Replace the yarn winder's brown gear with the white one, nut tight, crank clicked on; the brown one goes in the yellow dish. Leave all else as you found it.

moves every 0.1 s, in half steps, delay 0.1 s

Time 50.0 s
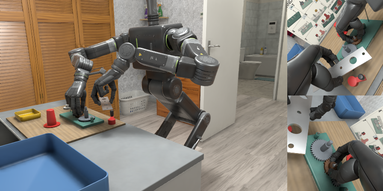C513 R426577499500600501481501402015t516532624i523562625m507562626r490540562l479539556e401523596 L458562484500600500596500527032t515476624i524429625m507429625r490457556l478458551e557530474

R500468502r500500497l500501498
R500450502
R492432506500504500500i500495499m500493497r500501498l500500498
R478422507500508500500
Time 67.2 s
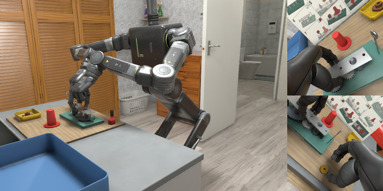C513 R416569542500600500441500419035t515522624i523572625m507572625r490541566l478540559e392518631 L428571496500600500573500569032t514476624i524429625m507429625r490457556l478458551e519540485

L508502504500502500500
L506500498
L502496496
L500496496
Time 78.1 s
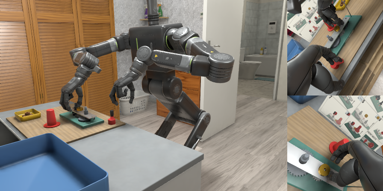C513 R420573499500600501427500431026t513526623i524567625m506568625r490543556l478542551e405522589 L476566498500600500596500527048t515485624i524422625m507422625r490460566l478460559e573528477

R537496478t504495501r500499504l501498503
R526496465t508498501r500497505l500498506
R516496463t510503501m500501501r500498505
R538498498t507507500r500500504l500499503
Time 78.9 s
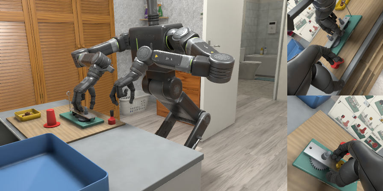C513 R433572498500600499428499431037t517522624i524572625m507575626r490541565l479539559e409523583 L476566498500600500596500527048t515485624i524422625m507422625r490460566l478460559e573528477

R464500526r500500501
R468500532m498493498
R470498530m498492498
R456498502m499493498
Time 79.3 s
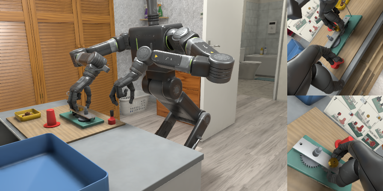C513 R428572501500600500428500431039t515522624i525575625m507576626r490541566l479539559e405523588 L476566498500600500596500527048t515485624i524422625m507422625r490460566l478460559e572529477

R443500473i498494500m500499500e502500498
R468498470m501502501
R509500484i499500500
R531496486i500501500
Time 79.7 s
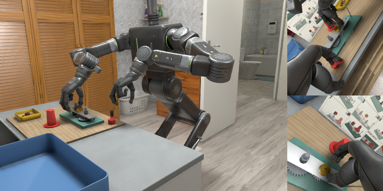C513 R420573499500600500428500431035t515521624i523571625m506571625r490541566l479539559e405523589 L476566498500600500596500527048t515485624i524422625m507422625r490460566l478460559e573528477

R533496478
R522496465t506502500
R518498465t508506500
R538498498t507509500
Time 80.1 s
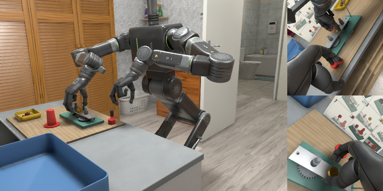C513 R425573494500600501428500431043t513515625i523572625m507572626r490541566l479539559e408523584 L476566498500600500596500527048t515485624i524422625m507422625r490460566l478460559e573528477

R560498539t503508499
R539496546t499501500
R498496530
R473498521t498498500
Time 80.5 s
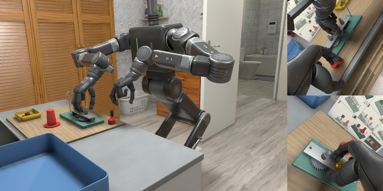C513 R433572498500600499428499431035t517523624i523572625m507575626r490541566l479539559e409523583 L476566498500600500596500527048t515485624i524422625m507422625r490460566l478460559e573528477

R464500526m498496499
R468500532t499499500
R470500528m498492498
R454500501m499493498
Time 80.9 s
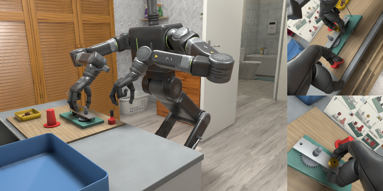C513 R427572502500600500428500431039t515522624i525577626m506574626r490541566l479539559e405523588 L476566498500600500596500527048t515485624i524422625m507422625r490460566l478460559e573528477

R443500473i499494499m500498499e500500498
R470496470m500501501
R511498485i500499500m501502501
R531496486
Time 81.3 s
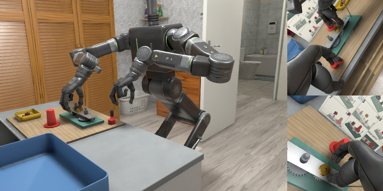C513 R420573499500600501428500431035t513521624i524572625m506571625r490541566l479539559e405523589 L476566498500600500596500527048t515485624i524422625m507422625r490460566l478460559e573529477

R533498478i500501500
R524496467t507502500m500501500
R518496465t508506500
R538496498t507509499
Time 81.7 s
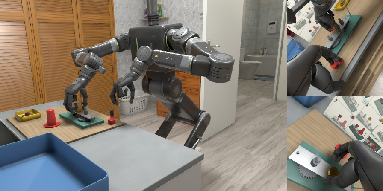C513 R425573494500600500428500431042t513515625i524572625m507572626r490541566l479539559e408523584 L476566498500600500596500527048t515485624i524422625m507422625r490460566l478460559e573528477

R560498539t503507499
R539498546t499501500
R496498528t498499500
R471500520t498498500
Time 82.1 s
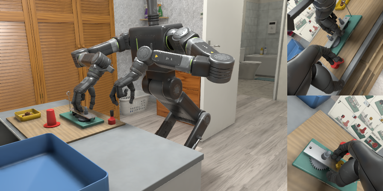C513 R433572498500600499428499431036t517523624i524572625m507575626r490541566l479539559e409523583 L476566498500600500596500527048t515485624i524422625m507422625r490460566l478460559e573529477

R464500528m498496499
R470500532t499499500m498493498
R472498529m498492498
R456500502i499496500m499493498
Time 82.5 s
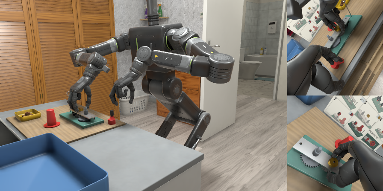C513 R427573502500600500428500431039t515521624i525577626m506573625r490541566l479539559e405523588 L476566498500600500596500527048t515485624i524422625m507422625r490460566l478460559e573529477

R441500473i499494500m500499500e502500498
R468498470m501502501
R511498485i500499500
R533498486
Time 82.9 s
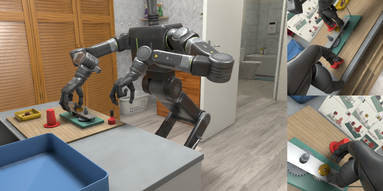C513 R420573499500600501428500431036t513521624i524572626m506571625r490541566l479539559e405523589 L476566498500600500596500527048t515485624i524422625m507422625r490460566l478460559e573528477

R533496478i500501500
R522496467t506502501
R512496461t508506501
R502496470t507509500
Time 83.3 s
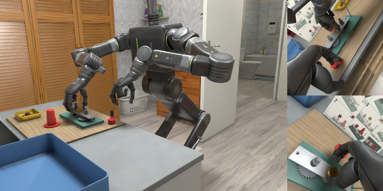C513 R425573494500600501428500431043t513514625i524572626m506572625r490541566l479539559e408523584 L476566498500600500596500527048t515485624i524422625m507422625r490460566l478460559e573528477

Rt504509499
R500498502t500503499
Rt498499500
Rt497498500
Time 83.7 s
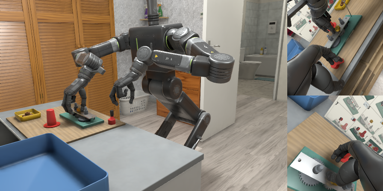C513 R425573491500600500428500431033t518524624i524572626m506572625r490541566l479539559e410522581 L476566498500600500596500527048t515485624i524422625m507422625r490460566l478460559e573528477

Rt498498500
R506498506
R536498530
R561498553
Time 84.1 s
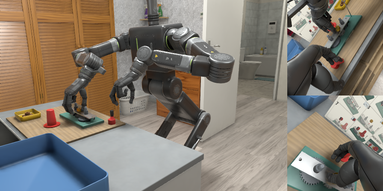C513 R426573492500600500428500431036t515522624i524572626m506572625r490541566l479539559e410522581 L476566498500600500596500527048t515485624i524422625m507422625r490460566l478460559e573528477

R541498546
R499498526
R471498520
R464498528m498496499
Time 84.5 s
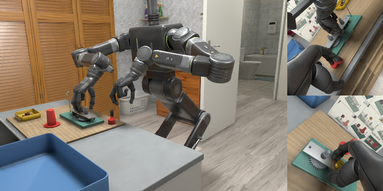C513 R432573498500600499428499430038t515521624i524572626m508577626r490541566l479539559e409523584 L476566498500600500596500527048t515485624i524422625m507422625r490460566l478460559e573528477

R468500534m498493498
R472500529m498491498
R456500500i499495499e491502514
R444498471m500499500e502500496
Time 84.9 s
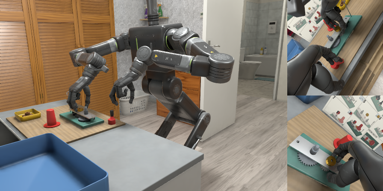C513 R426573503500600500428500431037t515521624i525577626m506571625r490541566l479539559e404523590 L476566498500600500596500527048t515485624i524422625m507422625r490460566l478460559e573528477

R470498470m501502500
R509496484
R531498486i500501500
R533496478
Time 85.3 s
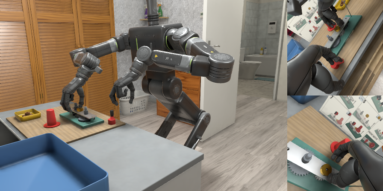C513 R421573499500600501428500431036t512521624i524572625m506571625r490541566l479539559e405523588 L476566498500600500596500527048t515485624i524422625m507422625r490460566l478460559e573528477

R524496465t506502501m500501501
R518496465t508506500
R538496500t507509499
R560498539t504507499
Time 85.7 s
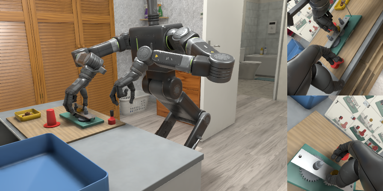C513 R426573492500600500428500431038t516520625i524573625m506573626r490541566l479539559e410523582 L476566498500600500596500527048t515485624i524422625m507422625r490460566l478460559e573528477

R539498546t499501500
R496498528t497499500
R473498521t497498500m500498499
R466500526m499495498
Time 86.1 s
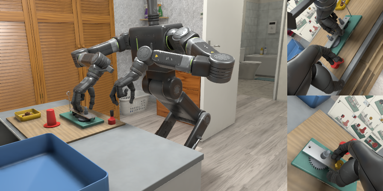C513 R432573498500600499428499431037t516522624i524573625m508577626r490541566l479539559e408523584 L476566498500600500596500527048t515485624i524422625m507422625r490460566l478460559e573528477

R470500532m498493498
R470498528m498491498
R454498501i499496500m499492498
R441500473i498493500m500498500
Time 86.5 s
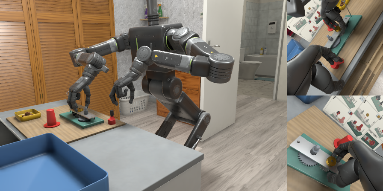C513 R426573503500600500428500431037t515521624i525577625m506571625r490541566l479539559e405523589 L476566498500600500596500527048t515485624i524422625m507422625r490460566l478460559e573528477

R468498470i499497500m500502501
R511498485e513508485
R533498488i500501500
R535498478
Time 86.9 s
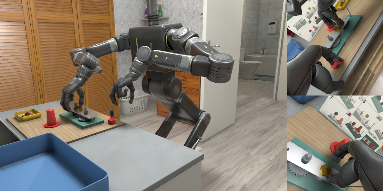C513 R420573499500600500428500431035t512521624i523571625m506571625r490541566l479539559e405522588 L476566498500600500596500527048t515485624i524422625m507422625r490460566l478460559e573528477

R522496465t506502501
R518496465t508505501
R538496500t507509500
R560498539t504508499
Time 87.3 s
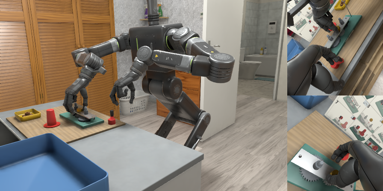C513 R426573492500600500428500431038t516519625i523572625m506572625r490541566l479539559e410523582 L476566498500600500596500527048t515485624i524422625m507422625r490460566l478460559e573528477

R539498546t499501499
R496498528
R473498521t497498500m500497499
R466500526
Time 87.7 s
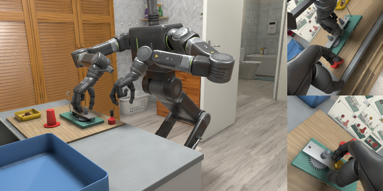C513 R432573498500600499428499430037t516522624i523572625m507577626r490541566l479539559e409523584 L476566498500600500596500527048t515485624i524422625m507422625r490460566l478460559e573528477

R468500534m499493498
R472500532500498500500m499491498
R475498517502486500500m499492498
R480498497502472500500i499493499m500498500
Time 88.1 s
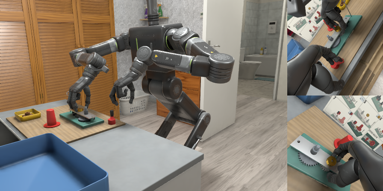C513 R426573503500600499429499429038t515522624i525578626m506571625r490541566l479539559e404523590 L476566498500600500596500527048t515485624i524422625m507422625r490460566l478460559e573528477

R495498482500464500500i499492499m500502501
R509498478500456500500
R513498487500438500500e489498519
R504498496500426500500i500499500
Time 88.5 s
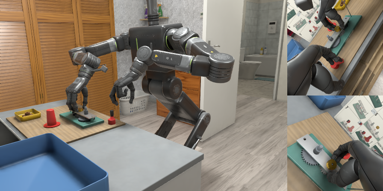C513 R426573500500600501451500413034t515521624i523570625m506572625r490541566l479539559e402521592 L476566498500600500596500527048t515485624i524422625m507422625r490460566l478460559e573528477

R500496502498446498500i500502500
R498496502498476498500
hold
R500498502498500500500
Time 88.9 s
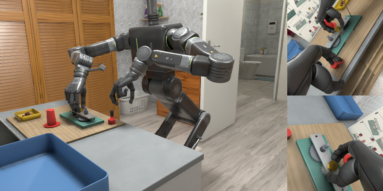C513 R426573499500600500480500402035t515522624i523572625m506572625r490541566l479539559e400520596 L476566498500600500596500527048t515485624i524422625m507422625r490460566l478460559e573528477

hold
hold
Rt500505500i500496500m500494500
Rt500511500i500490500m500489500
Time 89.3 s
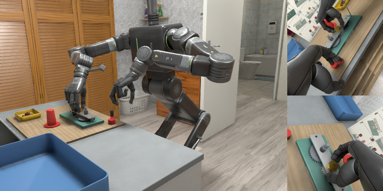C513 R426573499500600500480500402035t515522624i523572625m506572625r490541566l479539559e400520597 L476566498500600500596500527048t515485624i524422625m507422625r490460566l478460559e573528477

Rt500511500i501489500m500492500
Rt500506499i500498500m500498499r500500499
Rt502515495i499496498m500494496r500500497l500500498
Rt503525490i498491496m499488494
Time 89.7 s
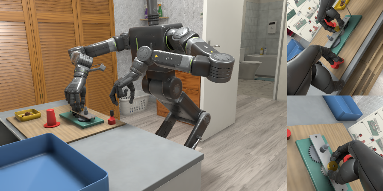C513 R426573499500600500480500402022t515529625i524565626m506566626r490541565l479539559e400520597 L476566498500600500596500527048t515485624i524422625m507422625r490460566l478460559e573528477

R500498502500508500500t503525490i498489496r500500497l501500497
R500496502500524500500t503526490i498486496m499485494r500500497
R500496502500538500500l501501497
R500496502500544500500r500500497
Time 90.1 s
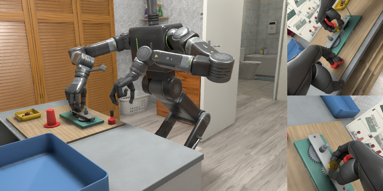C513 R426573499500600500470500405019t514531624i524565625m505565625r490541562l479539556e400521596 L476566498500600500596500527048t515485624i524422625m507422625r490460566l478460559e573528477

R500496502500546500500l500500498
R498496502500544500500i498488496r500501497l500500498
R498498504500544500500
R498498504500544502500t507526490r500501498l500501498
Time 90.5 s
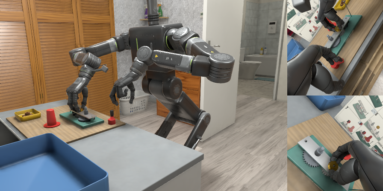C513 R427573499501600500443500418019t512531624i524564625m506565625r490541558l479540553e403522591 L476566498500600500596500527048t515485624i524422625m507422625r490460566l478460559e573528477

R498496504502538502500
R498496504502528500500t508526490r499501498l500501499
R498496504500520500500
R498498504500516500500
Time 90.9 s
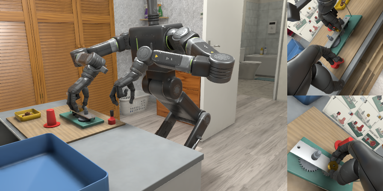C513 R427573499500600500426500432019t512531624i525564625m506565625r490542557l478541551e406523587 L476566498500600500596500527048t515485624i524422625m507422625r490460566l478460559e573528477

R498498504500514500500t509526490i497487496r500501499l500501499
R500496502500514500500i497486495m500488495
R500496502500522500500
R502498502500532500500
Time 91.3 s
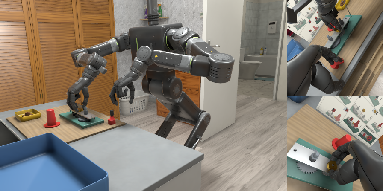C513 R426573500500600500419500442018t512531624i525565625m505563624r490543555l478542550e408523585 L476566498500600500596500527048t515485624i524422625m507422625r490460566l478460559e573528477

R502498502500534500500t510527489e520494471
R502498502500528500500
R500496502502520500500e511484481
R500498504502516500500e509482484
